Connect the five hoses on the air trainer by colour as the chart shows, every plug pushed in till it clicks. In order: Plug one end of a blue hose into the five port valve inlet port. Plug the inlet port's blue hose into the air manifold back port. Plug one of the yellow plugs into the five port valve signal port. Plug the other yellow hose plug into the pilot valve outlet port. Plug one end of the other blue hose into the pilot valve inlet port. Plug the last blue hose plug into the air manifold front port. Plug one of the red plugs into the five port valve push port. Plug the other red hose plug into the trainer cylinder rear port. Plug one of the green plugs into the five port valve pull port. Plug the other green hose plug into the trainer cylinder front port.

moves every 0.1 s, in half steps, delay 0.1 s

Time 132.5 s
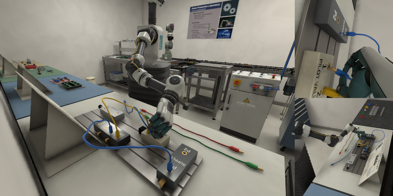C522 R506575351427566485521500402001t518535606i518557608m506545563r490543555l478542550e489535447

R515506507496500518500
R515508507498500514500
R512508508
R510508507501498503500
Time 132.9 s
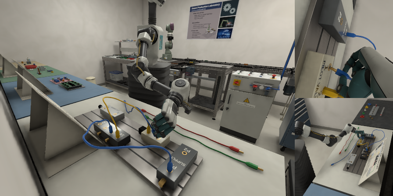C522 R507574352420558483520499402001t518535605i518557608m506545563r490543555l478542550e495538449

R510508507
R512508508
R512506508
hold
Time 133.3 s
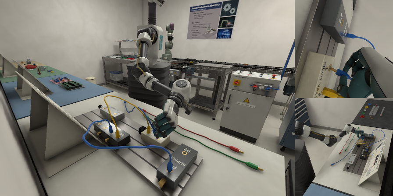C522 R508574352420557482521499402001t518535606i518557608m506545563r490543555l478542550e496539449

hold
Rt502520487i505479483
Rt503523485i506477481
hold
Rt503521486i506478482
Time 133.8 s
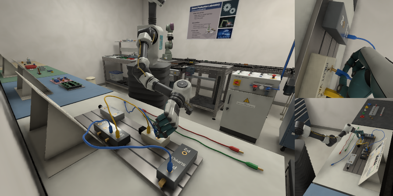C522 R509575352420557483521500402001t518535606i518557608m506545563r490543555l478542550e496539449

R507502503t502519488i505480484
R511504505t502518489i505481485
R515504505500500500500t502516490i504482486
R515504505t502515491i504483487
R517504506
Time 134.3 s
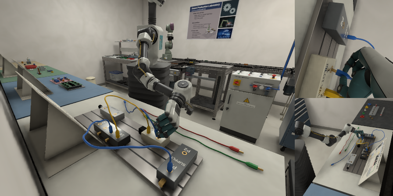C522 R510575352420557483521500402001t517535606i518558608m506545563r490543555l478542550e498539449

R518504508t503515492i504483488
Rt503514492i504484488
hold
R506504505
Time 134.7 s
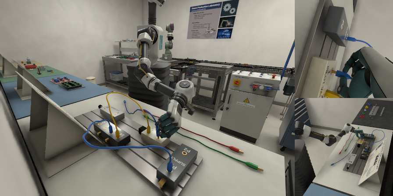C522 R512575353420557482521500402002t517534607i518557608m506545563r490543555l478542550e499540450

hold
hold
R505502504
Ri504485490
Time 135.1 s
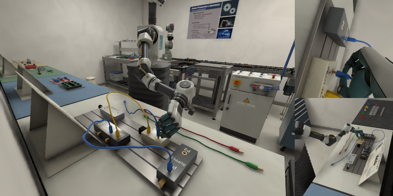C522 R512575353420557482521500402002t516534607i518557608m506545563r490543555l478542550e499540450

hold
R505504504500500500500t505523485i505479484l500500501
R504506502498500499500t505524483i505478482
R504508502496498498500i506478482
R504510502496498498500
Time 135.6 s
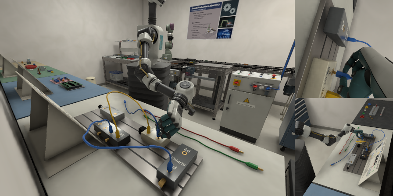C522 R512576352420557482521498402002t516534607i518557608m506545563r490543555l478542551e499540450

R504510502496500498500t506525482l501500500
hold
hold
hold
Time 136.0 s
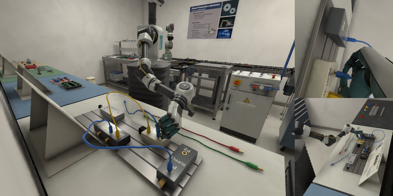C522 R512576352420557481521496402002t515534607i518557608m506545563r490543555l478542551e499541450

R503508503495500497500
R502514505490500498500
R502518505488498497500
R503524503490500498500
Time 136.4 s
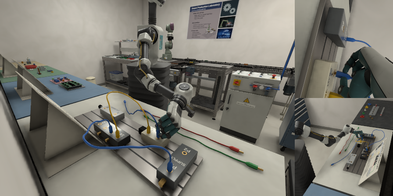C522 R512577353421556477522491403002t515534607i518557607m506545563r490543555l478542551e498542451

R501530503490500498500
R501532503493500497500
R499528502496500498500
hold
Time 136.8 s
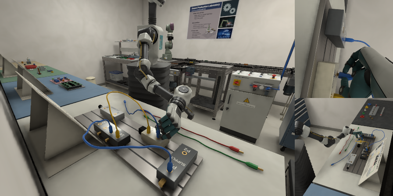C522 R512579353421556473522485404002t513534607i518558607m506545563r490543555l478542551e498543453

hold
R498518504
hold
R498516504
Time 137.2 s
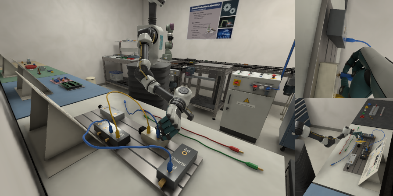C522 R512579353421556473522485404002t513534607i518558607m506545563r490543555l478542551e498543453

R498516504504500500500
R498518504508500502500
R500520504513500501500
R500520504514502502500
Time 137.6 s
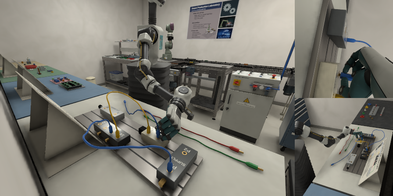C522 R512579353421556475522489403002t513534607i518558607m506545563r490543555l478542551e499543452

R500520504512502503500
hold
hold
R499518506503500499500
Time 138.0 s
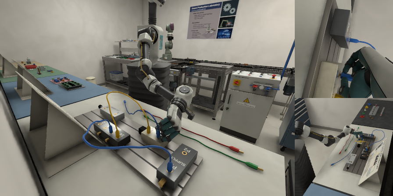C522 R512581352420556479521493403002t513534607i518558607m506545563r490543555l478542551e501542452

hold
hold
R498504504
R498498504
R498496504
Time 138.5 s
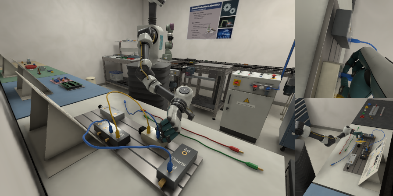C522 R512581352420557479522494403002t513534607i518558607m506545563r490543555l478542551e500542452

R498492504
hold
hold
hold
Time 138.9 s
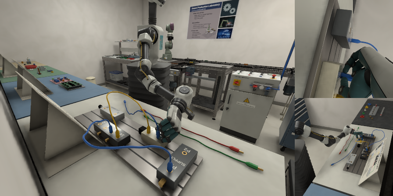C522 R512581352420557479522495403002t514534607i518557607m506545563r490543555l478542551e499542452

hold
Rt504514492i503487492
Rt499500500i500499500
Rt500498500i500502500
Rt500495500i500504500
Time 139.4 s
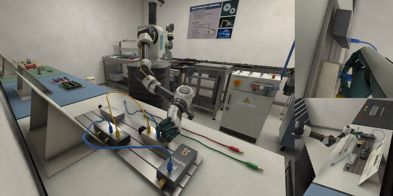C522 R512580353420556479521494403003t514533607i518558608m506545563r490543555l478542551e499542452

Rt501492501i499509500m500499503r500499502l500499501
Rt502495500m500499507r500498506l500500503
Rt503498499i499504500m500498507r500499504l500499504
Rm500500506r500499503l501497504
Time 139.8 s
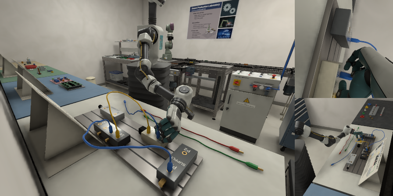C522 R512580353420557479521494402014t516526607i517566608m506543569r490541560l478541554e499542452

Rt502501499m500500504r500499505l501498504
R501494503m500500503l501499504
R511484505m500500502r500501503
R528466511m500500502r500500502
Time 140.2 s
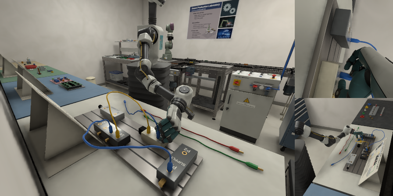C522 R512579353420557479521494402013t517527606i517566608m506543573r490540565l479539559e500542452

R554458522505496498500l500500501
R576464540518490495500
R590474553528486493500
R590482557532482493500
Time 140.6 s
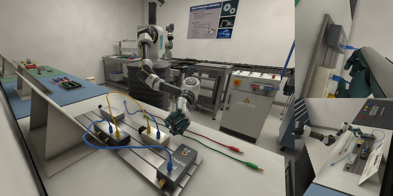C522 R526573359423561480527503404012t517528606i517566608m506543574r490540566l479539560e504542452

R588482558531478495500
R583482558529476494500
R579480558529476494500
R573480556529474494500
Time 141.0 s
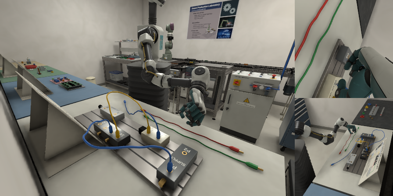C522 R544571370429568482542521412012t517528606i517566608m506543574r490540566l479539560e511544454

R565482554527474495500
R560486552526472496500
R554488549528474497500
R553490548528472497500
